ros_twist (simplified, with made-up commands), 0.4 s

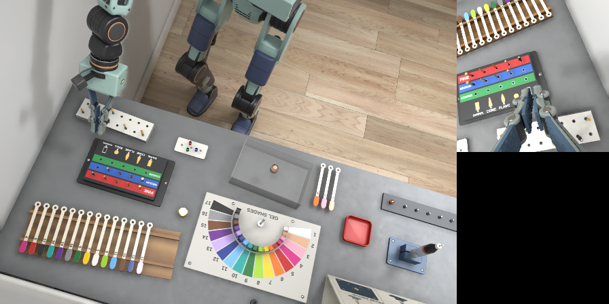R 655 -76 119, 47 11 -87, 25 -97 1, 5. Base. Camera 942 356 1161, -37 -10 -92, -53 84 11

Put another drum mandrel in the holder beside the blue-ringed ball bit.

twist: {linear: {x: 0.147, y: 0.072, z: -0.035}, angular: {x: 0.01, y: -0.01, z: 0.08}}
gripper: {position: 0.000}
cmd_vel: {linear: {x: 0.000, y: 0.000}, angular: {z: 0.000}}
